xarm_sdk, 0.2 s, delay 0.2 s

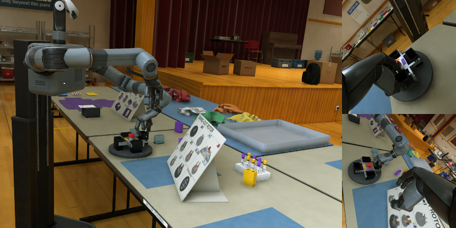R 592 -85 1122, 0 0 -100, 9 100 0, 45, tips 17 16 123, 26 78 124, 6 78 124, -13 40 66. L 464 178 903, 0 0 -100, 68 73 0, 29, tips 17 -24 123, 26 -70 125, 6 -70 124, -14 -43 56. Base. Camera 1076 -1466 1425, -26 94 -23, 95 29 8
right.set_servo_cartesian([591.6, -85.2, 1121.6, 179.9, -0.2, 174.6])
right.set_gripper_position(399)
right.move_thumb(17.2, 16.1, 123.4)
right.move_index(26.4, 77.7, 124.3)
right.move_middle(5.6, 77.5, 124.4)
right.move_ring(-13.1, 40.5, 66.5)
left.set_servo_cartesian([464.1, 178.1, 902.7, -180.0, 0.4, 136.9])
left.set_gripper_position(260)
left.move_thumb(17.0, -24.0, 123.4)
left.move_index(25.6, -69.8, 124.5)
left.move_middle(5.6, -69.8, 124.4)
left.move_ring(-13.6, -43.0, 56.2)
base.move(0.0, 0.0, 0.0)

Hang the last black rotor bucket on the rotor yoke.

right.set_servo_cartesian([591.1, -84.6, 1122.0, 179.9, -0.2, 174.6])
right.set_gripper_position(402)
right.move_thumb(17.1, 16.0, 123.4)
right.move_index(26.6, 77.6, 124.3)
right.move_middle(5.6, 77.9, 125.1)
right.move_ring(-13.2, 40.5, 66.5)
left.set_servo_cartesian([463.6, 179.0, 883.6, -180.2, -0.1, 136.9])
left.set_gripper_position(128)
left.move_thumb(22.8, -64.1, 106.3)
left.move_index(23.7, -47.5, 117.4)
left.move_middle(5.6, -49.2, 116.1)
left.move_ring(-13.5, -43.0, 56.1)
